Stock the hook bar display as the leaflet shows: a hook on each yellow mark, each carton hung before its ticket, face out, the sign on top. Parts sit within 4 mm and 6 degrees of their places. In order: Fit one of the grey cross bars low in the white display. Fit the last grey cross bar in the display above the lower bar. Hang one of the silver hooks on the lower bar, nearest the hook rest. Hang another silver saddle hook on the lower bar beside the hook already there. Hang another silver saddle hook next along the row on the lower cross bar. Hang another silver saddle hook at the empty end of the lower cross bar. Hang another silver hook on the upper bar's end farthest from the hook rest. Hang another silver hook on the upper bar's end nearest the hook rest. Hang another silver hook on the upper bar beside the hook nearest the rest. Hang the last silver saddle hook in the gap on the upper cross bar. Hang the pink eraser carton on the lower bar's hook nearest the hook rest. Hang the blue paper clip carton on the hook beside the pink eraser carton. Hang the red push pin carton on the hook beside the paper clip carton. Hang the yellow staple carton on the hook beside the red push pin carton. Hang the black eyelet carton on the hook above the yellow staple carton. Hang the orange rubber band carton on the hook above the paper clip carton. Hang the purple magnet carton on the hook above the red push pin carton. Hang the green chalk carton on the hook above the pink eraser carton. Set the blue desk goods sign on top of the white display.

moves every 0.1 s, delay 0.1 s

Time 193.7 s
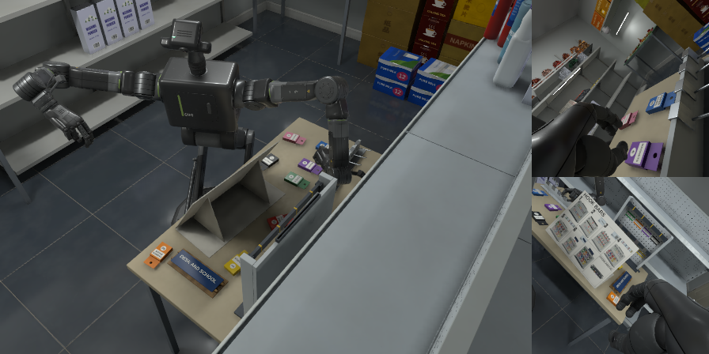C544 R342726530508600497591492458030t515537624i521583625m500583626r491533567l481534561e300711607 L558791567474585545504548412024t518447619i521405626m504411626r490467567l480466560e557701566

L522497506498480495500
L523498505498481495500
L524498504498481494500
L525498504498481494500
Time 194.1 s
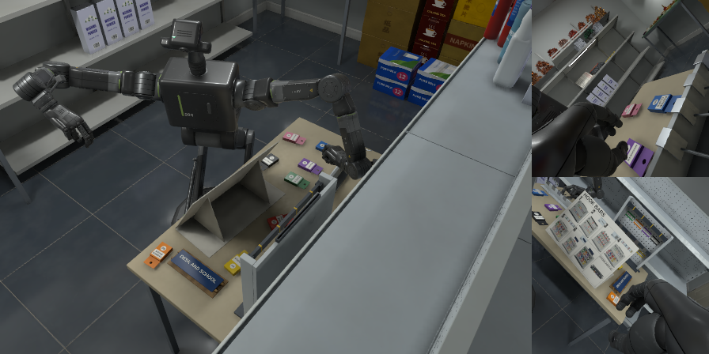C544 R342726530508600497591492458030t515537624i521583625m500583626r491533567l481534561e300711607 L567791569469588535531544416024t518447619i521405626m504411626r490467567l480466560e560702571

L526498503498481494500
L526498502498481494500
L522499501498484494500
L517499500498488495500
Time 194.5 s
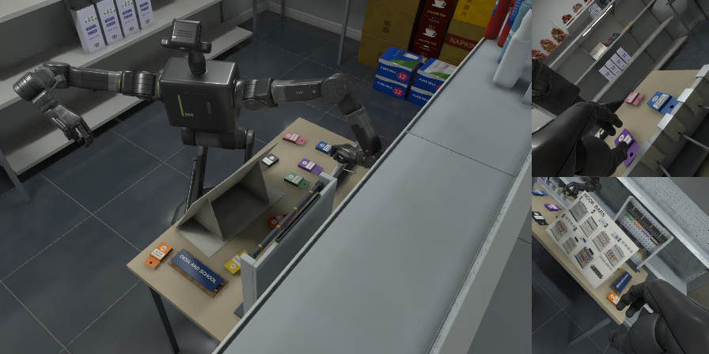C544 R342726530508600497591492458030t515537624i521583625m500583626r491533567l481534561e300711607 L577791570468592524555539426024t518447619i521405626m504411626r490467567l480466560e562705575

L510499500499493497500
hold
hold
hold
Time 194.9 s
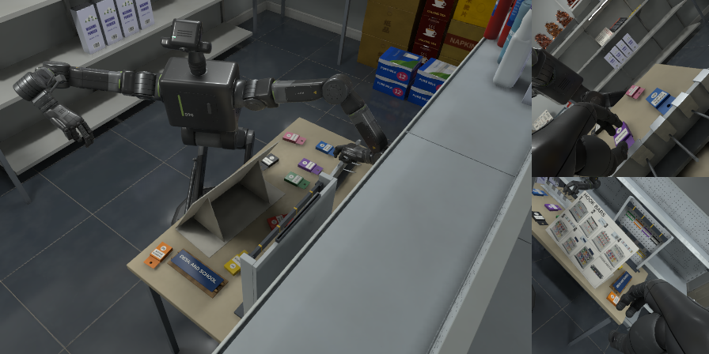C544 R342726530508600497591492458030t515537624i521583625m500583626r491533567l481534561e300711607 L581791569469593520563536431024t518447619i521405626m504411626r490467567l480466560e563707576

hold
hold
L498499499
hold
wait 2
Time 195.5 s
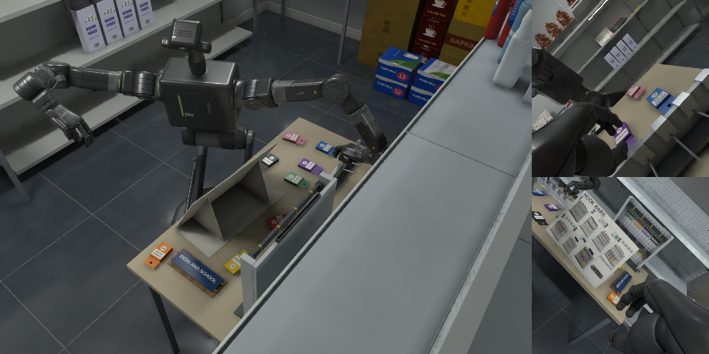C544 R342726530508600497591492458030t515537624i521583625m500583626r491533567l481534561e300711607 L580791569469593520563536431024t518447619i521405626m504411626r490467567l480466560e563706576

L502507501
L505514502500501500500
L505518502
L503516501
L500514500500500499500e502510500
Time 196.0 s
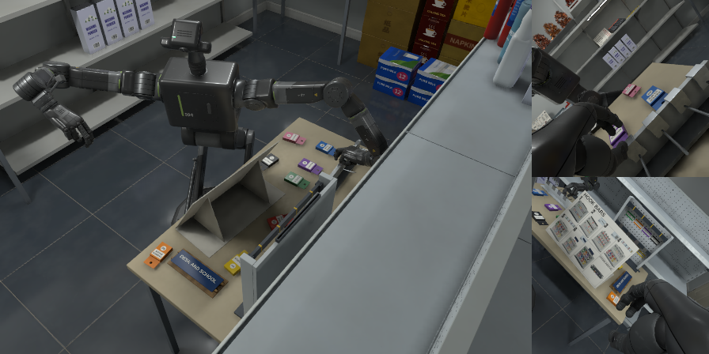C544 R342726530508600497591492458030t515537624i521583625m500583626r491533567l481534561e300711607 L582795570469593520562536430024t518447619i521405626m504411626r490467567l480466560e565711576

L499512500e501508498
L499507500
hold
hold
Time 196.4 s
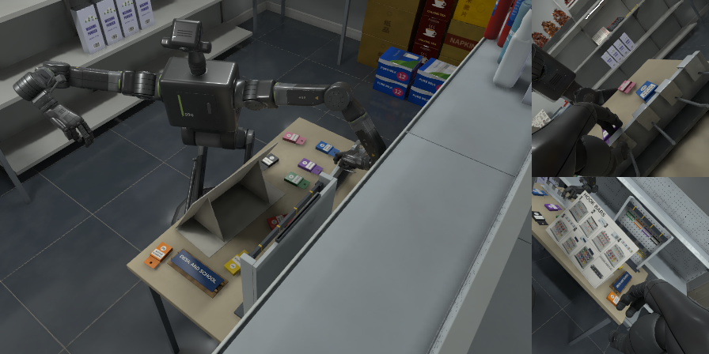C544 R342726530508600497591492458030t515537624i521583625m500583626r491533567l481534561e300711607 L582800570470593521562535430024t518447619i521405626m504411626r490467567l480466560e566715576

hold
Lt502491495i500508501m500508500
Li501510501
Lt502493495i501510501m500508500
L499499500t502493495i500510500m500507500
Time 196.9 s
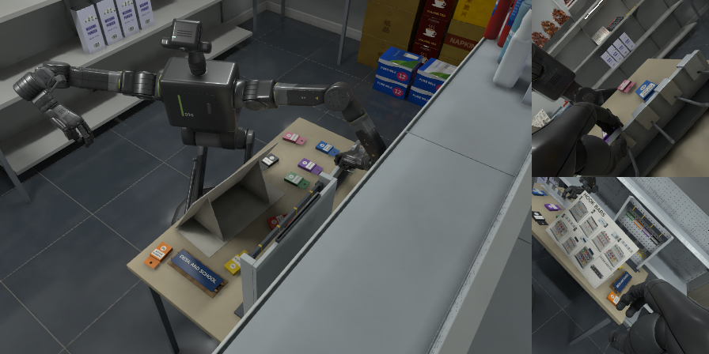C544 R342726530508600497591492458030t515537624i521583625m500583626r491533567l481534561e300711607 L582800570470593520562535430013t519443617i522412627m504417626r490467567l480466560e566715576

Lt501493495i500510500m499507500
Lt501491494i500510500
Lt501488493i500510500
Lt501486491m500505499
Lt501484490
Lt500483489
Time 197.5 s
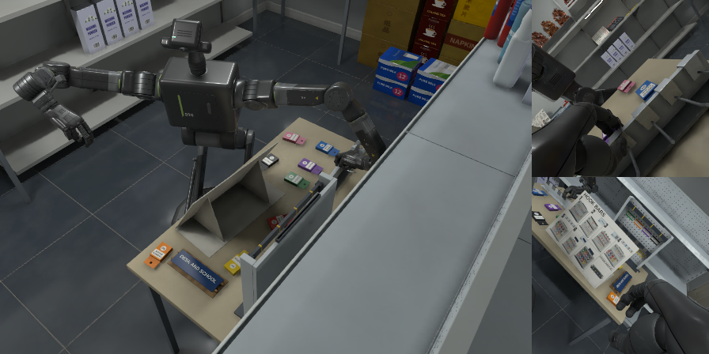C544 R342726530508600497591492458030t515537624i521583625m500583626r491533567l481534561e300711607 L582800570470593520562535430010t520443616i522415627m503420627r490467567l480466560e566715576

hold
hold
L499487500
L498476499
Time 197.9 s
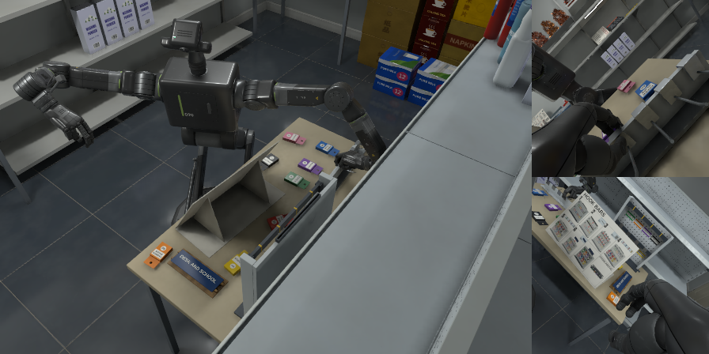C544 R342726530508600497591492458030t515537624i521583625m500583626r491533567l481534561e300711607 L582800570470593520562535430010t519442616i522414627m503419627r490467567l480466560e566715576

L496470496499499500500
L491472491498498499500
L483479480494496497500
L475485469490493494500
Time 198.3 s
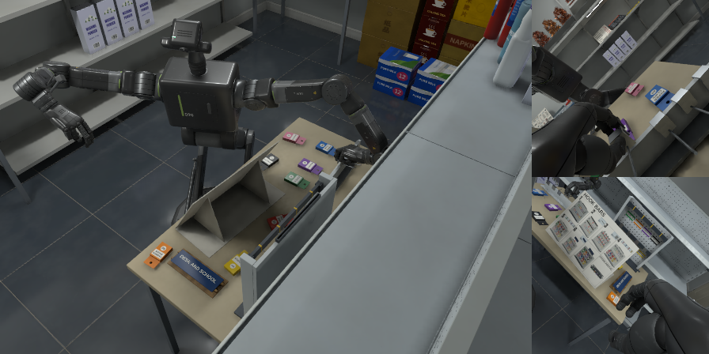C544 R342726530508600497591492458030t515537624i521583625m500583626r491533567l481534561e300711607 L580790567471594518564533431010t518441616i522414627m503418627r490467567l480466560e563706575

L469488462487490494500
L468487460485488494500
L469486461484487495500
L471485464484487496500
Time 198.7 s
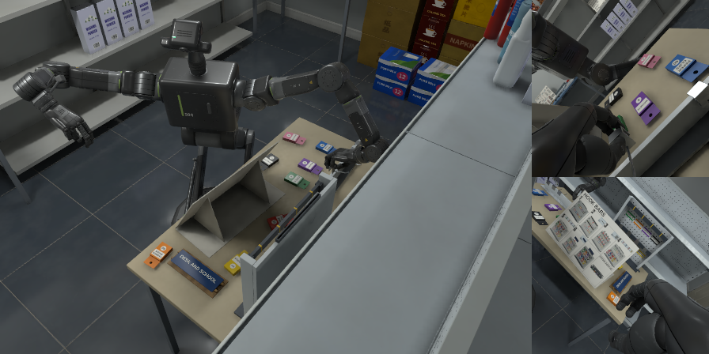C544 R342726530508600497591492458030t515537624i521583625m500583626r491533567l481534561e300711607 L569786551478598497575515436010t518441616i522414627m503418627r490467567l480466560e559695577

L474485467484487497500e489476514
L476484469484486498500
L478483472484486499500
L479483474484486499500
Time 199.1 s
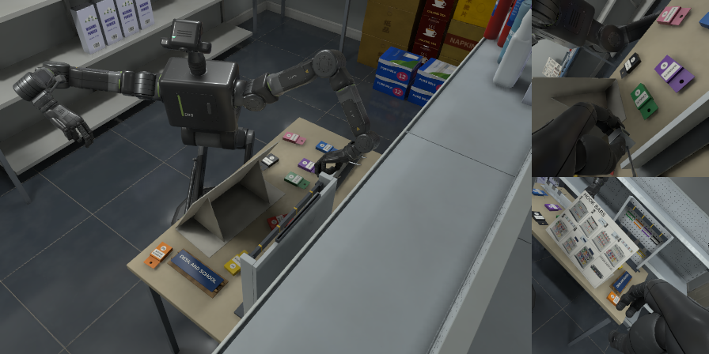C544 R342726530508600497591492458030t515537624i521583625m500583626r491533567l481534561e300711607 L559780537485595472586499449010t518441616i522414627m503418627r490467567l480466560e554685582

L480483476484486500500
L481482477485486501500
L483481479485486501500
L485481480485486501500
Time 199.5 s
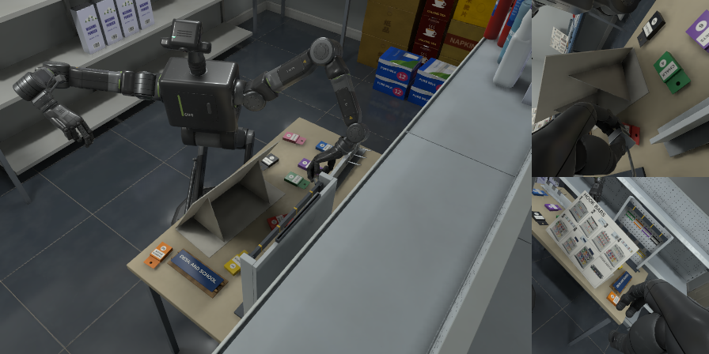C544 R342726530508600497591492458030t515537624i521583625m500583626r491533567l481534561e300711607 L551773527493587451594490468010t518441616i522414627m503418627r490467567l480466560e552679592

L486481481485486502500
L486482483485486503500
L486481483485486503500
L487481484485485503500
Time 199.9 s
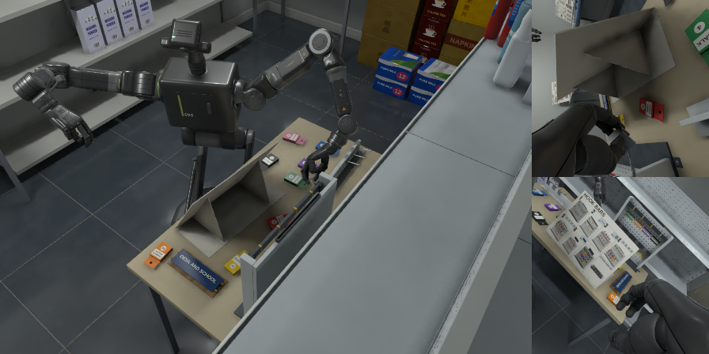C544 R342726530508600497591492458030t515537624i521583625m500583626r491533567l481534561e300711607 L546765519502575434599488490010t518441616i522414627m503418627r490467567l480466560e552678602

L488480485486485504500
L489480485486485505500
L489480486487485505500
L489480486487485505500
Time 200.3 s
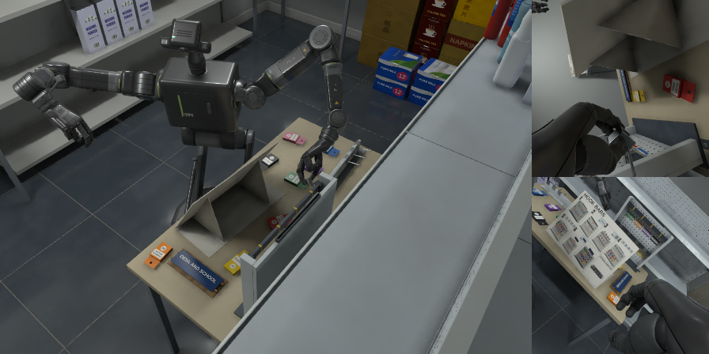C544 R342726530508600497591492458030t515537624i521583625m500583626r491533567l481534561e300711607 L542757512513561422599494512010t518441616i522414627m503418627r490467567l480466560e553681613

L490480486488485505500
L490480486488485506500
L490480486488484507500
L490481485489484507500
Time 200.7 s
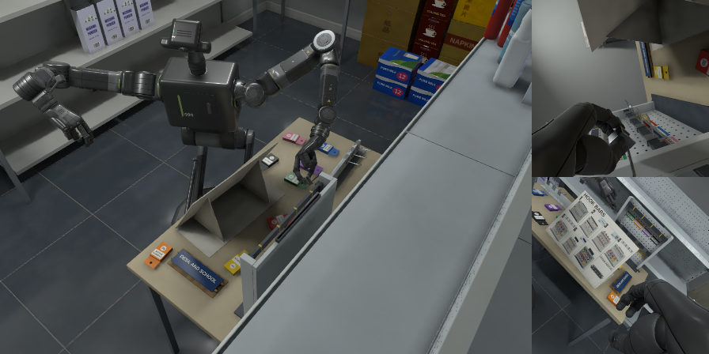C544 R342726530508600497591492458030t515537624i521583625m500583626r491533567l481534561e300711607 L538749507526549417594506533010t518441616i522414627m503418627r490467567l480466560e558691622

L491482486490485507500
L491482485491485507500
L490481485492485508500
L489481484492485509500
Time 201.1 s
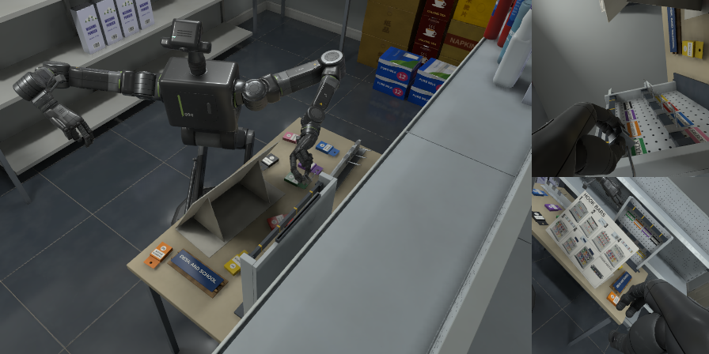C544 R342726530508600497591492458030t515537624i521583625m500583626r491533567l481534561e300711607 L535742501539542418584520551010t518441616i522414627m503418627r490467567l480466560e566712624

L489481483493484509500
L489481482493484510500
L488481481494484511500
L488482480494484512500
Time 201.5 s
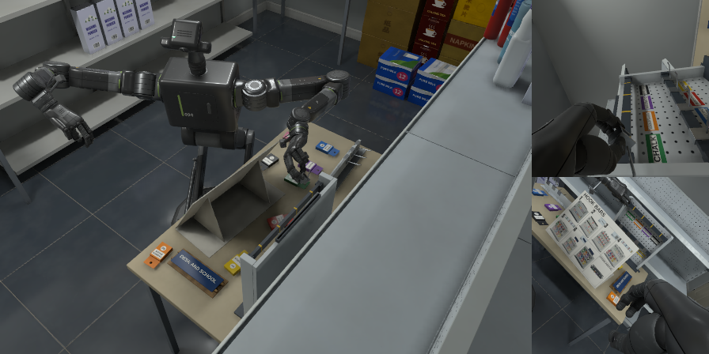C544 R342726530508600497591492458030t515537624i521583625m500583626r491533567l481534561e300711607 L531734495550541424568536564010t518441616i522414627m503418627r490467567l480466560e570726612

L487483479495484512500
L487484478496484513500
L486485476497484514500
L485486475498485514500
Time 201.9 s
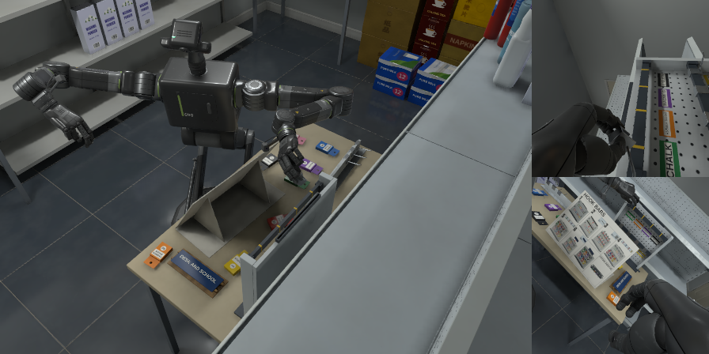C544 R342726530508600497591492458030t515537624i521583625m500583626r491533567l481534561e300711607 L526728487558546433545551574010t518441616i522414627m503418627r490467567l480466560e570729589

L483488473498485514500e479499437
L482488472499485514500
L481489471500486515500
L480491470500487516500
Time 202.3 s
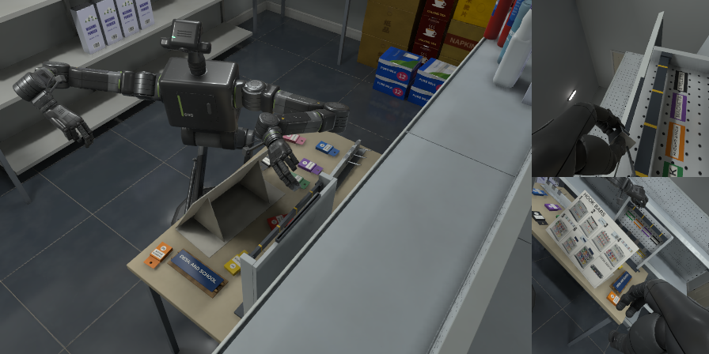C544 R342726530508600497591492458030t515537624i521583625m500583626r491533567l481534561e300711607 L520724476561557444518558579010t518441616i522414627m503418627r490467567l480466560e562729565

L479492467500487516500
L479493465501487516500
L477495464502487516500
L476496463502488516500
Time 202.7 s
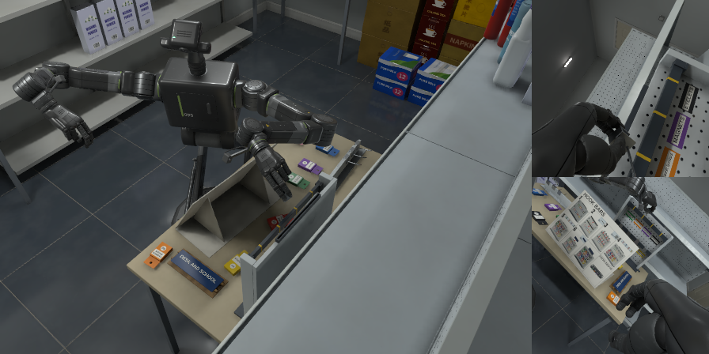C544 R342726530508600497591492458030t515537624i521583625m500583626r491533567l481534561e300711607 L511722463555571456490558581010t518441616i522414627m503418627r490467567l480466560e548728545

L475497461502489516500e453491465
L475499461502489516500
L476500462502489515500
L476501463502490514500
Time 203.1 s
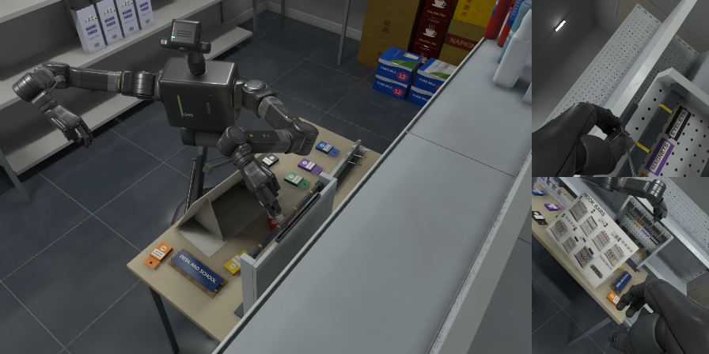C544 R342726530508600497591492458030t515537624i521583625m500583626r491533567l481534561e300711607 L500722448544584467465549580010t518441616i522414627m503418627r490467567l480466560e530725530

L478502465502492512500
L480503467502493511500
L483502470501493510500
L486501475501494508500
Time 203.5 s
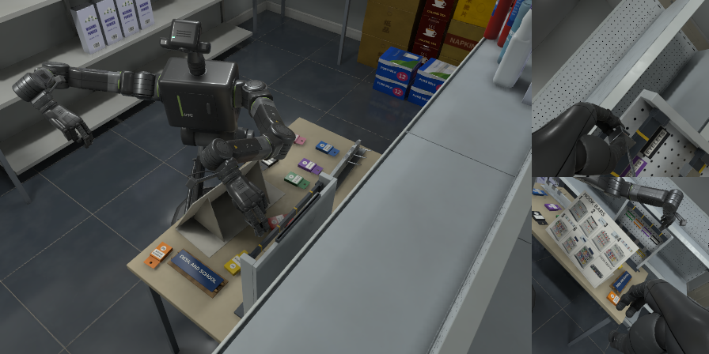C544 R342727530508600497591492458030t515537624i521583625m500583626r491533567l481534561e300711607 L490724434532591476448538576010t518441616i522414627m503418627r490467567l480466560e510722523

L492501485
L498499495499499502500
L503499500
L504499501499500500500
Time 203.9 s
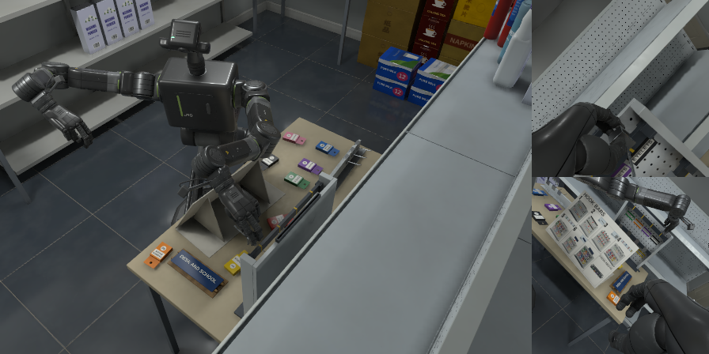C544 R342727530508600497591492458030t515537624i521583625m500583626r491533567l481534561e300711607 L486724429528593478442535574010t518441616i522414627m503418627r490467567l480466560e498718521

hold
L502499500499500500500
L504500500499498501500
L506501500498497502500
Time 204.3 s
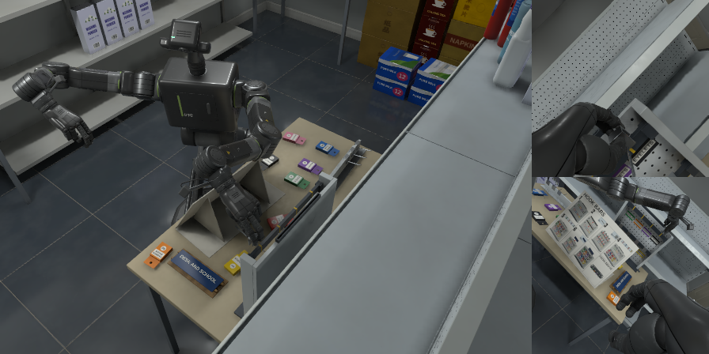C544 R342726530508600497591492458030t515537624i521583625m500583626r491533567l481534561e300711607 L487725429528593477442535574010t518441616i522414627m503418627r490467567l480466560e498719521

L507502500498497502500
L507502500498497502500
L507502500498497502500
L507502500498497502500
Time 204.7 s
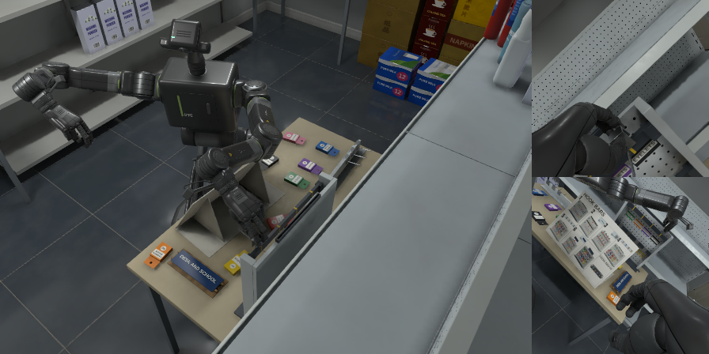C544 R342726530508600497591492458030t515537624i521583625m500583626r491533567l481534561e300711607 L489726428527593476438536570010t518441616i522414627m503418627r490467567l480466560e499719521

L507501499
L506501499499498501500
L506502499
L505503499
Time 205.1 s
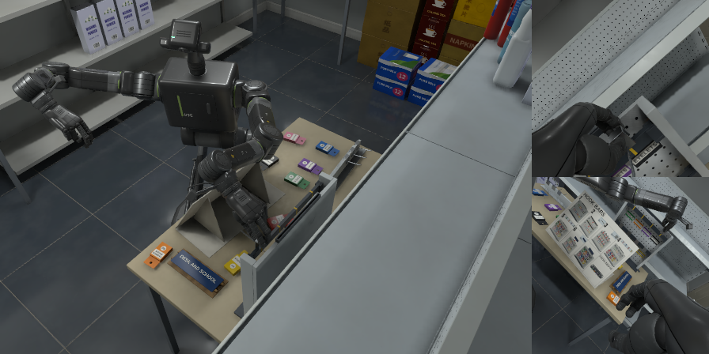C544 R342726530508600497591492458030t515537624i521583625m500583626r491533567l481534561e300711607 L491727427526593475435536568010t518441616i522414627m503418627r490467567l480466560e499720521

L505505499t502497497
L505506499t503497497
L504507499t504496496
L503506500i500506500m500503499
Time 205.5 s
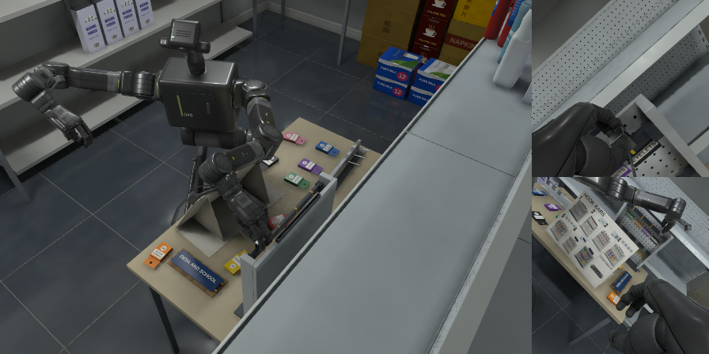C544 R342727530508600497591492458030t515537624i521583625m500583626r491533567l481534561e300711607 L492729427526593475435536567010t519445617i522418627m503421626r490467567l480466560e500721521

L502506502i500504500
L502506502i500505500
L501506502
L501506501e503500501
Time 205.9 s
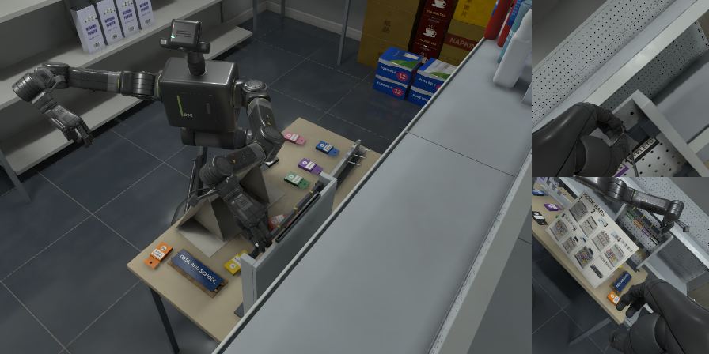C544 R342727530508600497591492458030t515537624i521583625m500583626r491533567l481534561e300711607 L492731427526593475435536567011t521445616i522418627m503421626r490467567l480466560e501723521

L501506501e502500500
L501503501
hold
hold
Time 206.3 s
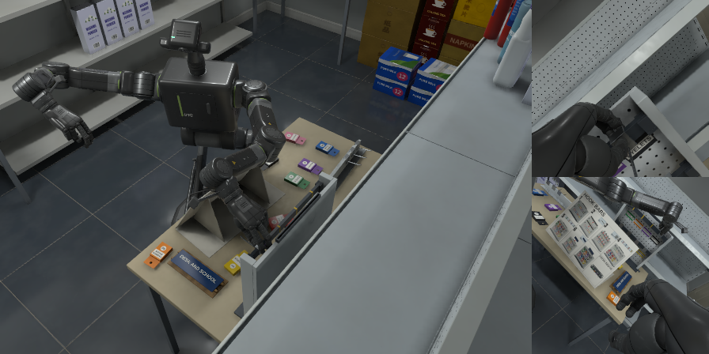C544 R342726530508600497591492458030t515537624i521583625m500583626r491533567l481534561e300711607 L492733427526593475435536567010t521444616i523417627m503420626r490467567l480466560e502723521

Lt496511506i500492500m500492501
Lt493519508i500490499m500491501
Lt492522508i500490499m500491501
Lt496513504i500491499m500494499
